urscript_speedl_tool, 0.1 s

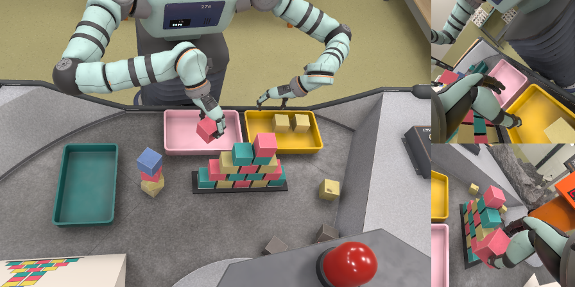R 86 777 548, 0 100 1, 69 1 -72, 45, tips 13 10 104, 18 67 105, 3 67 105. L 297 873 711, -1 100 0, 100 1 4, 62, tips 13 -2 105, 18 -77 106, 3 -76 105. Base. Camera 1031, 11 84 53, 99 -13 0

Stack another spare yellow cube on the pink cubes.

speedl(in_tool([0.117, 0.164, -0.136, 0.00, 0.04, 1.33]), a=5) # right
rq_move(161) # right
set_thumb([0.000, 0.000, 0.000]) # right
set_index([0.000, 0.000, 0.000]) # right
set_middle([0.000, 0.000, 0.000]) # right
speedl(in_tool([0.055, 0.179, 0.133, 0.00, 0.00, 0.00]), a=5) # left
rq_move(58) # left
set_thumb([0.000, 0.000, 0.000]) # left
set_index([0.000, 0.000, 0.000]) # left
set_middle([0.000, 0.000, 0.000]) # left
set_base([0.000, 0.000, 0.00])
